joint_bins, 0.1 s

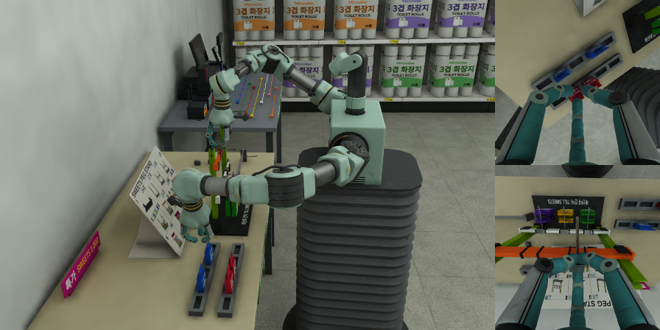R joints 124 14 -112 89 149 -94 29, 503 -38 332, 5 -1 -100, 43 90 2, 7, tips 0 -5 145, 5 3 146, -19 12 146. L joints 117 64 -124 89 -87 88 -96, 489 392 212, 2 -31 -95, 6 -95 32, 16, tips 0 16 147, 14 -8 147, -14 -8 147. Torso joints 344. Base. Camera 118 1583 1052, 16 -89 -44, -99 -16 -3

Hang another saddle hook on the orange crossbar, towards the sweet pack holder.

127 128 128 129 127 129 128 18 128 128 128 128 128 128 128 128 128 128 128 128 128 128 128 128 27 128 128 128 128 128 128 128 128 128 128 128 128 128
